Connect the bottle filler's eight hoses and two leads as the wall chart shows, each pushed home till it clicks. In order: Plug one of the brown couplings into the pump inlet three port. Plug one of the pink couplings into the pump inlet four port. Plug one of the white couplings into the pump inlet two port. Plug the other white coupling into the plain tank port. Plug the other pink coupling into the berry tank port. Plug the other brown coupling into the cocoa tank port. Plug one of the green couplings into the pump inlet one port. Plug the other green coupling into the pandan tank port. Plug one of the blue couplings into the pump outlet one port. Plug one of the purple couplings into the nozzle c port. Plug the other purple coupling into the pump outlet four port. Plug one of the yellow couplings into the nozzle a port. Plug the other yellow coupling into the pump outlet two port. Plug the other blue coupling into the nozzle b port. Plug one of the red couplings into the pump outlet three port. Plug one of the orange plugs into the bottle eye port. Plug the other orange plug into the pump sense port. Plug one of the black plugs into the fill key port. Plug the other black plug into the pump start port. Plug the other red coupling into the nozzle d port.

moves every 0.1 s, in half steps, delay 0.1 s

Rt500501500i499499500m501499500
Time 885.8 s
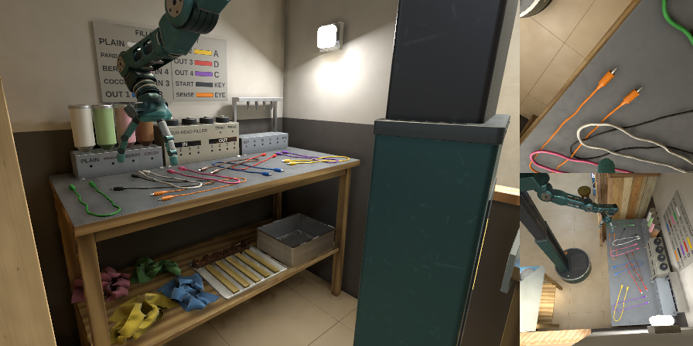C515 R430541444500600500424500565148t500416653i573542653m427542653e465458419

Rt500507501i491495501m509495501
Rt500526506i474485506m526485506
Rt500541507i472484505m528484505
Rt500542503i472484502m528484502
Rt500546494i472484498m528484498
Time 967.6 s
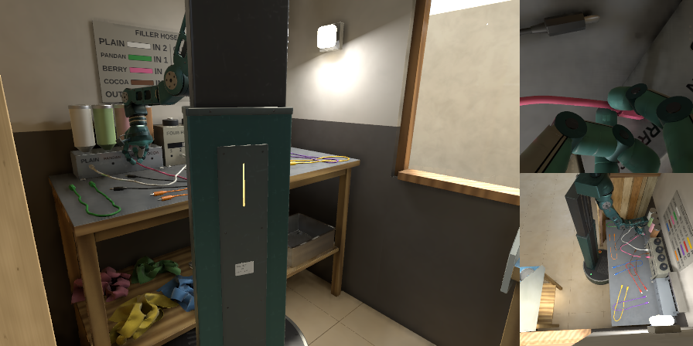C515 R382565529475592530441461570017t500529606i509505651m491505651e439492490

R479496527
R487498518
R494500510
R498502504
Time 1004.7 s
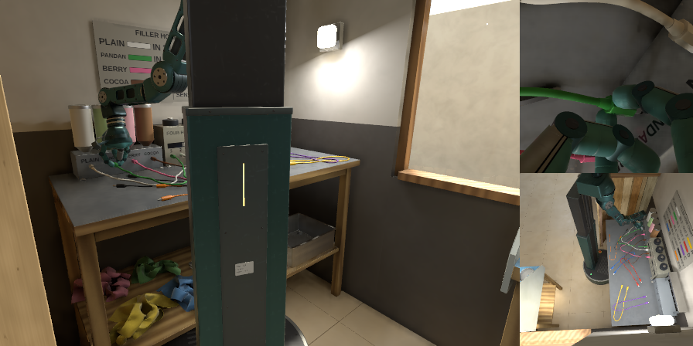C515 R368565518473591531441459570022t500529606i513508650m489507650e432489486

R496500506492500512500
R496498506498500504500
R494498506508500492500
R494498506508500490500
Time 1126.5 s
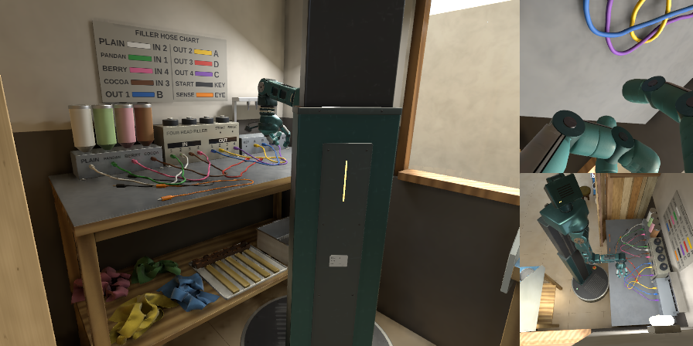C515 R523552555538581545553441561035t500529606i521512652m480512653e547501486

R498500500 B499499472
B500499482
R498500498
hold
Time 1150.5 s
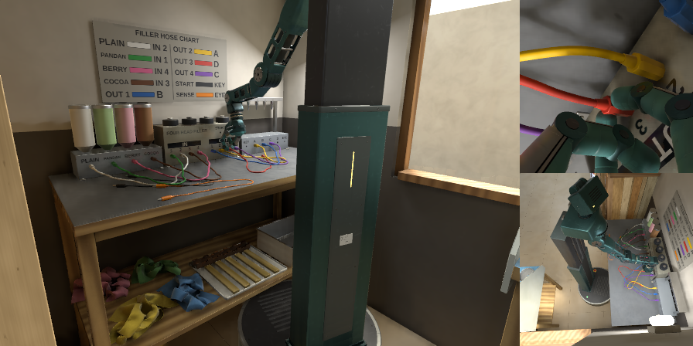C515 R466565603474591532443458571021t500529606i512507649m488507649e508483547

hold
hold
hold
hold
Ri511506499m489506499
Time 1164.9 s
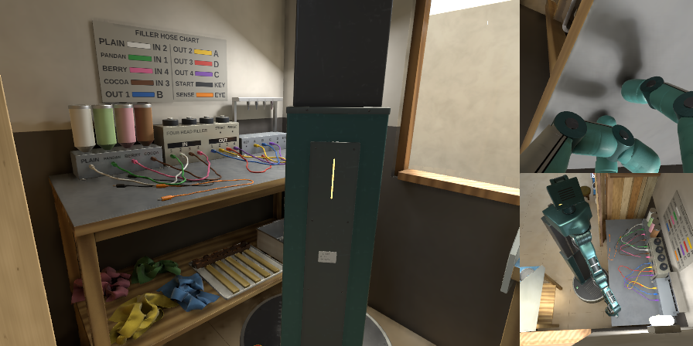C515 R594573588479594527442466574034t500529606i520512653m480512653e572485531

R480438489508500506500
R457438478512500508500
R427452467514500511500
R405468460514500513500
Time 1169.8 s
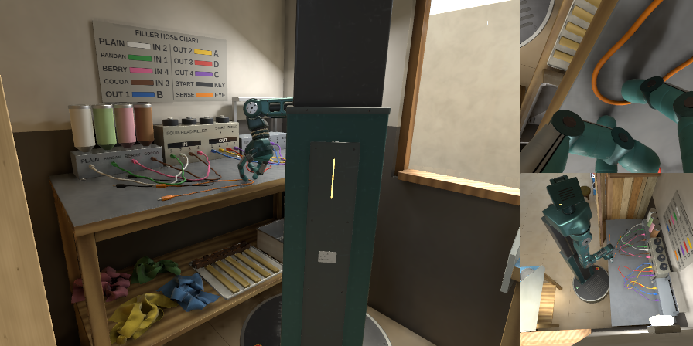C515 R495574503478594527440466572034t500529606i520512653m480512653e559501484

Ri477487486m523487486
Ri478487484m522487484
Ri482490485m518489484
Ri485491488m515491487
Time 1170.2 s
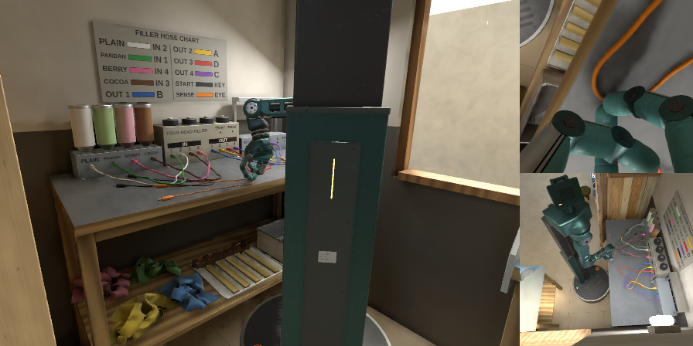C515 R495574503478594527440466572011t500529606i506503646m495503646e559501484

Ri486492489m514492489
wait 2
R502506504
R508512510
R521508523500502500500
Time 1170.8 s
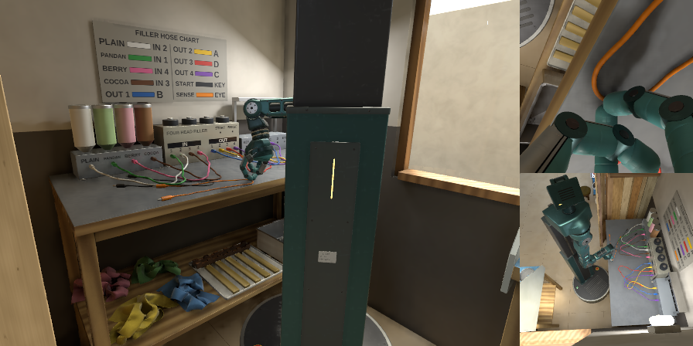C515 R495574504478594527440466572011t500529606i506503646m495503646e559501484

R539504535500506500500i486492490
R546504544500506500500
R548504546500506498500
R544504542500506498500
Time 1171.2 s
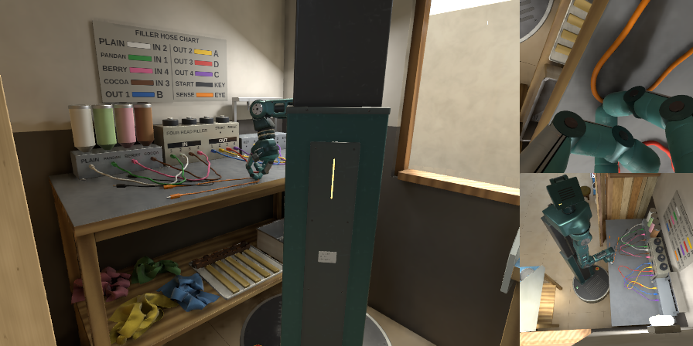C515 R501575510478594527442465574011t500529606i505503645m495503646e562500481

R535504533500506498500
R521504519
hold
R504504502
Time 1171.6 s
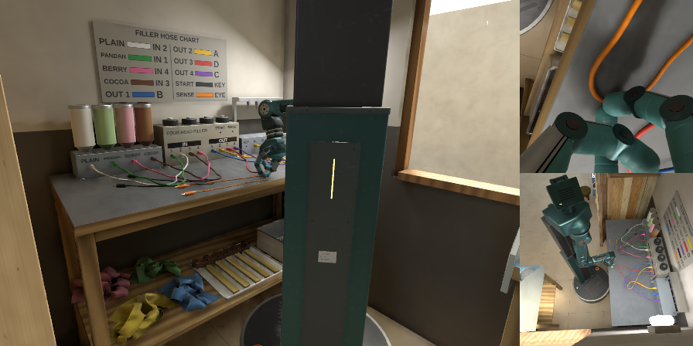C515 R508575517479594528445466576011t500529606i506503645m495503646e563500478

hold
R506504504
R523504517
R543504534
R556504546
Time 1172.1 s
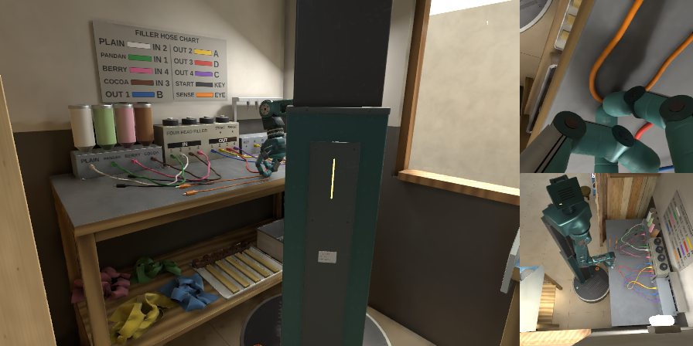C515 R509575519480594528445466576011t500529606i506503645m495503646e563500478

R564504552
R566504554
R566504554
R566504554
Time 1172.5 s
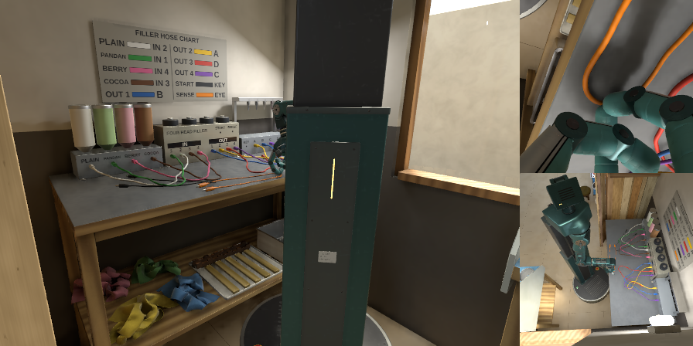C515 R522575529479594527445466576011t500529606i506503645m495503646e560500474

R568504555
R568504555
R566504554
R566504554
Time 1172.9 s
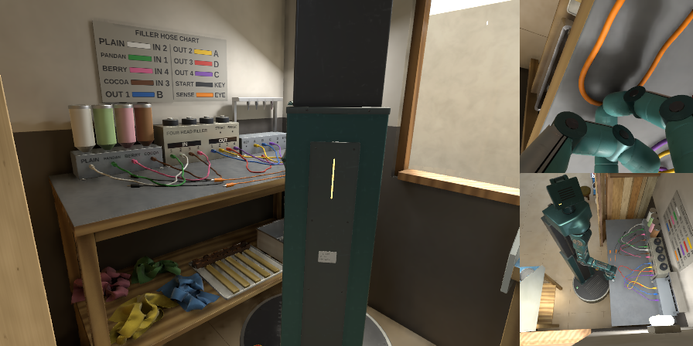C515 R536575540479594527445465576011t500529606i506503645m495503646e555500476

R568504557
R568504557
R566504556
R566504554
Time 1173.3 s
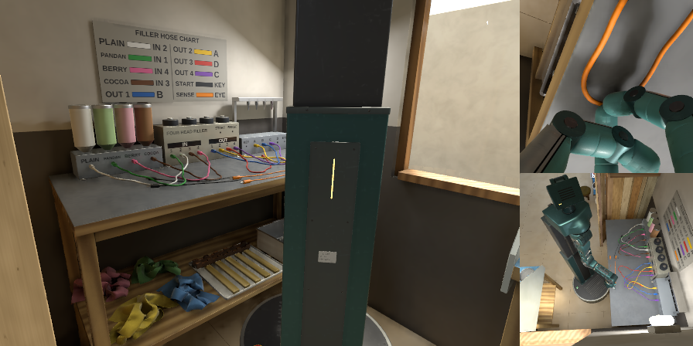C515 R550575552479594528445465576011t500529606i506503645m495503646e552501485

R566504554
R568504557
R568504557
R566504556
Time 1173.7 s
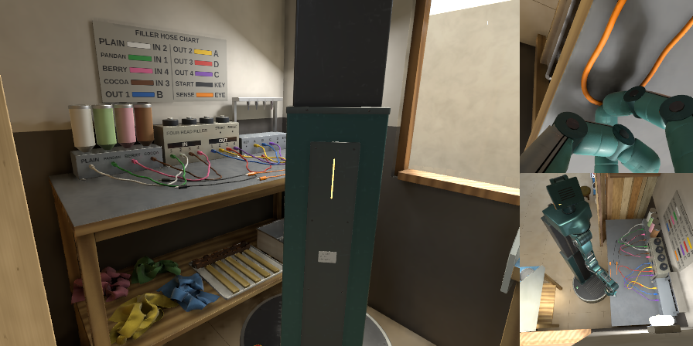C515 R563575563479594528445465576011t500529606i506503645m495503646e555500498

R566504556
R568504557
R566504556
R566504556
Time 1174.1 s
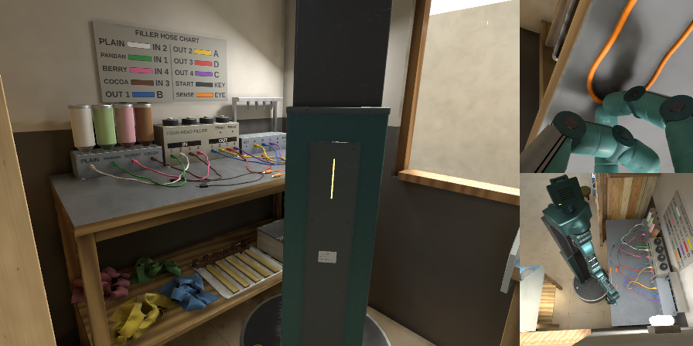C515 R577575575479594528445465576011t500529606i506503645m495503646e561496512

R564504554
R556504546
R545504536
R525504521
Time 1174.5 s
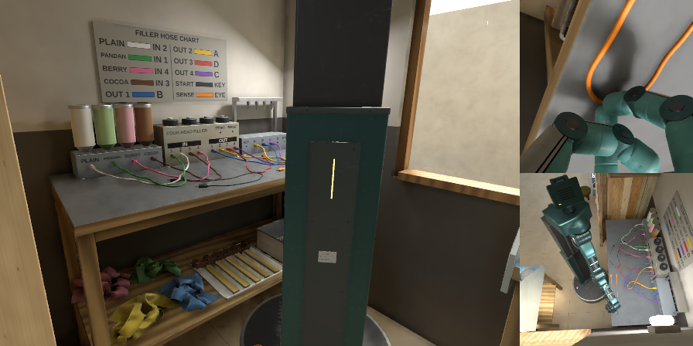C515 R590575586480594528445466576011t500529606i506503645m495503646e570488527

hold
hold
hold
R500500500
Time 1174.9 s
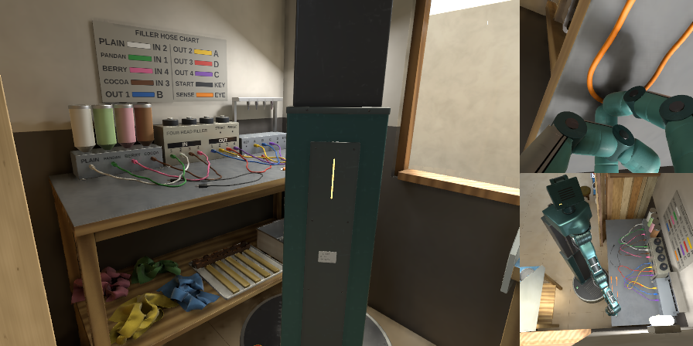C515 R593575588480594528445466576011t500529606i505503645m495503646e572485532

R500498500
R500498500
hold
hold
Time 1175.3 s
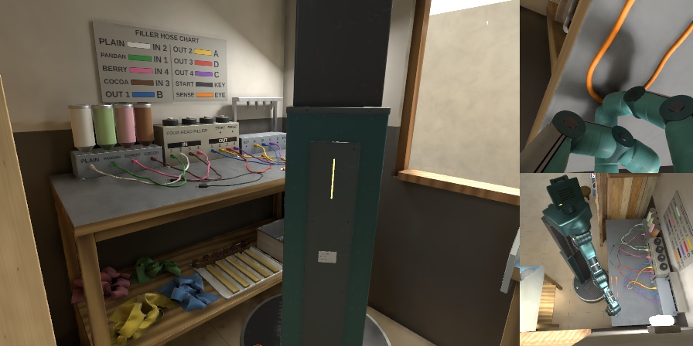C515 R593574588480594528445466576011t500529606i505503645m495503646e572485531

hold
Ri505503506m496502505
Ri515509507m485509507
hold
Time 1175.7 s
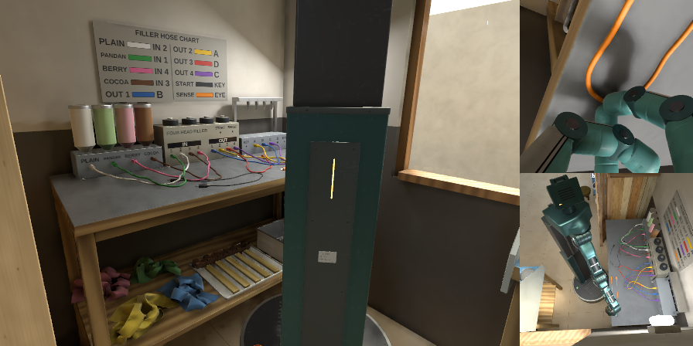C515 R593574588480594528445466576012t500529606i506504647m494503647e572485531

Ri519511504m481511504
Ri520511503m481511503
Ri520512502m481511502
Ri512507502
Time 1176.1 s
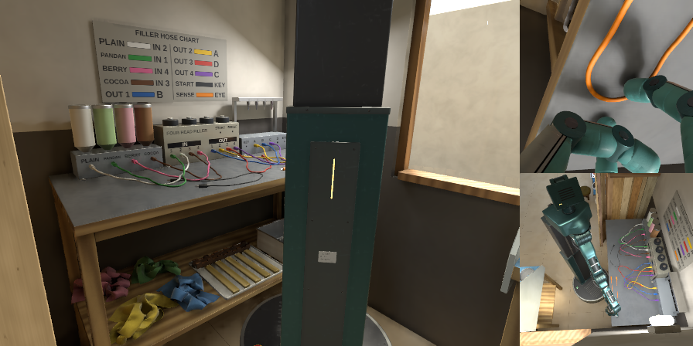C515 R593574588480594528445466576041t500529606i525515653m476514653e572485531

Ri499499501m499501501
Rm505497501
Rm506497500
Ri497498500m502499500
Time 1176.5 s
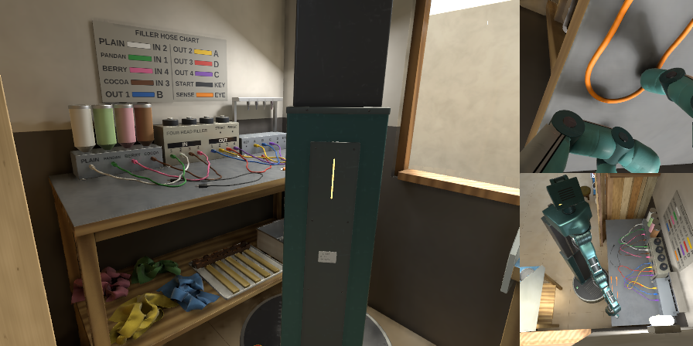C515 R593574588480594528445466576055t500529606i534520655m467519654e572485531

R500502500i501500501m499500500
Ri498499499m503498499
Ri488493498m511494498
hold
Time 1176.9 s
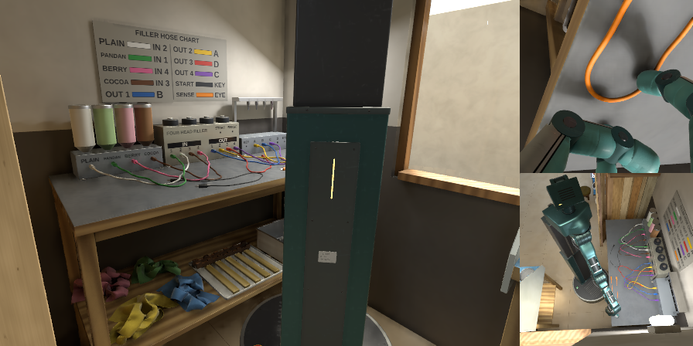C515 R593574588480594528445466576051t500529606i532519655m470517654e572485531

Ri491495499m507496499
Ri494497499m504497499
hold
hold
hold
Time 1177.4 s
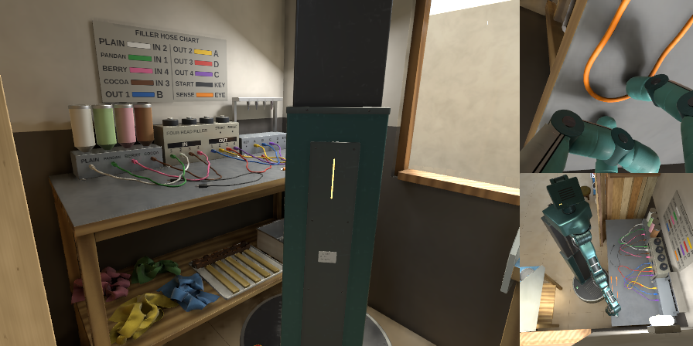C515 R593574588480594528445466576037t500529606i524514654m480512652e572485531

hold
hold
R502478500502500502500
R498452498504500502500
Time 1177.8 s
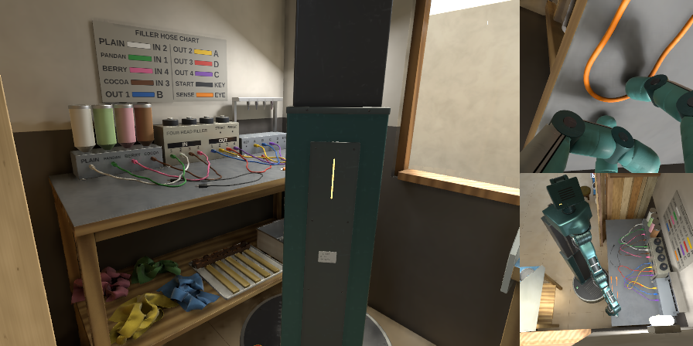C515 R593573588479594528445465576035t500529606i523513653m480511652e572485531

R481438485508496504500
R457440470508490506500
R430458453508484506500
R410478441506480506500
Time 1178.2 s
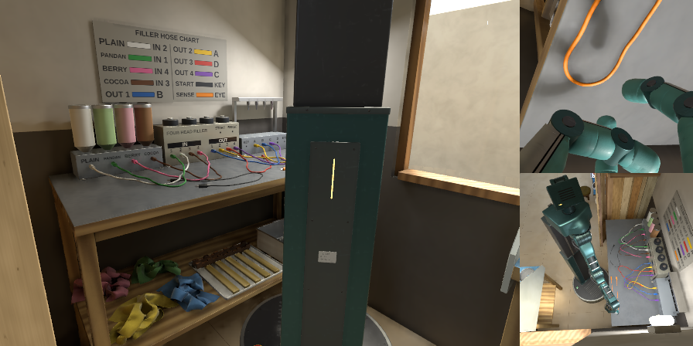C515 R587561584475592532443460572034t500529606i521512653m480511652e567492520

R402490436506478506500
R402490436506478506500
R402490436506478506500
R402490436504478508500
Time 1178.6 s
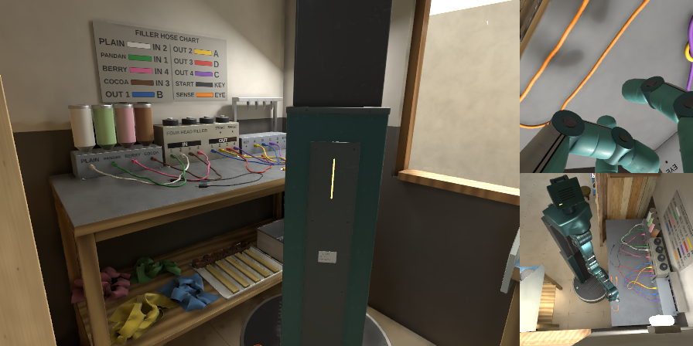C515 R566558571467589531434455560034t500529606i521512653m480511652e557499502

R402492436504478508500
R404492438504478508500
R404490438504476508500
R404490438504478508500
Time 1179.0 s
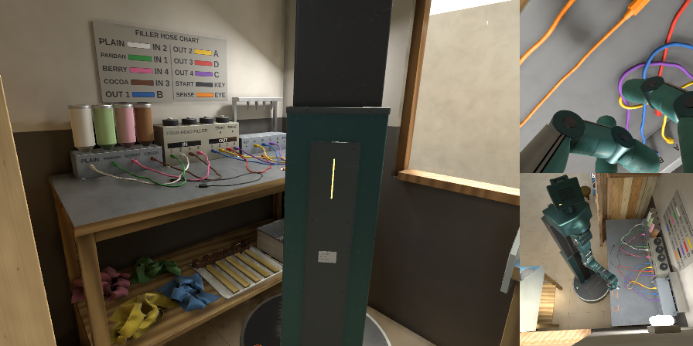C515 R544556557458587527427450547034t500529606i521512653m480511652e552501485

R402492438504478508500
R404492438504478508500
R404490440504478508500
R408490443502480508500
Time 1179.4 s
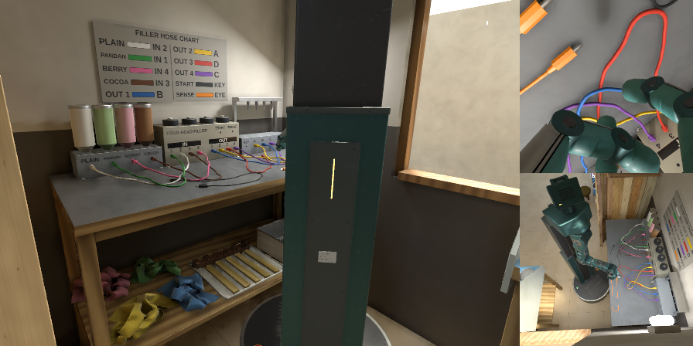C515 R523554543450584522423445533034t500529606i521512653m480511652e555500474

R426492453502482508500
R449496468502488506500
R473498485500494504500
hold
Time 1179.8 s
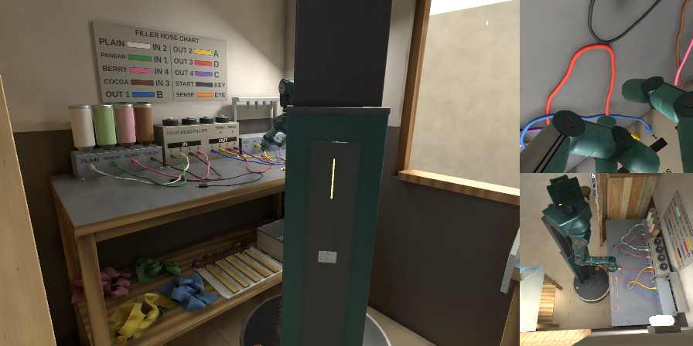C515 R509552534445581518422442523034t500529606i521512653m480511652e561499471

hold
hold
hold
hold
B500500496
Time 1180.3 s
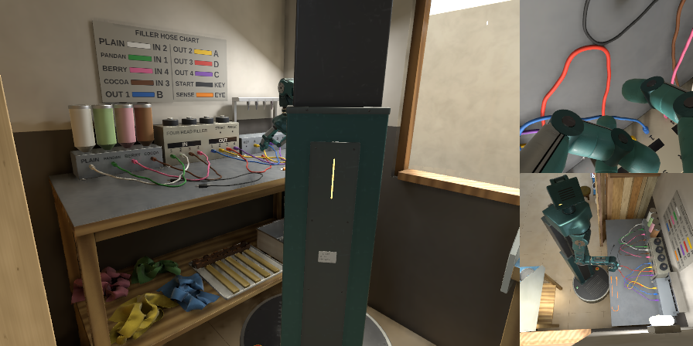C515 R508552534444581517422441523034t500529606i521512653m480511652e561499472

B500500485
B500500468
B500500453
R502500500 B500500441
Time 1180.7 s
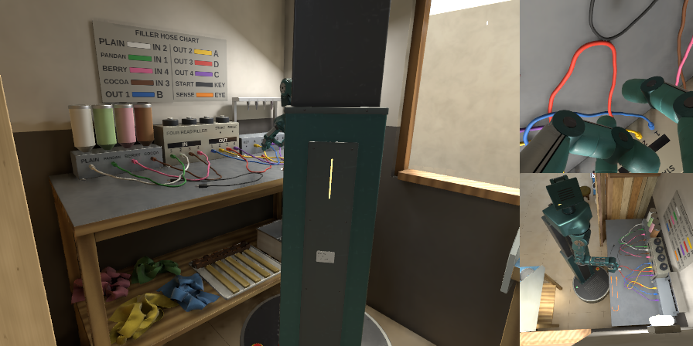C515 R511552536445581519424441527034t500529606i521512653m480511652e561499471

B500500434
B500500431
B500500433
B500500439
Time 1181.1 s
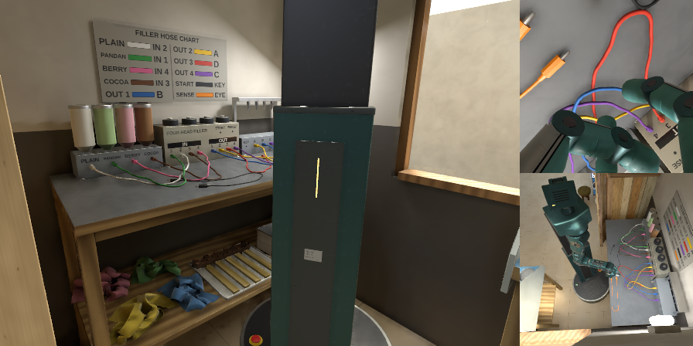C515 R526552542449581530430441541034t500529606i521512653m480511652e562499469

B500500449
B500500462
B500500478
B501500493
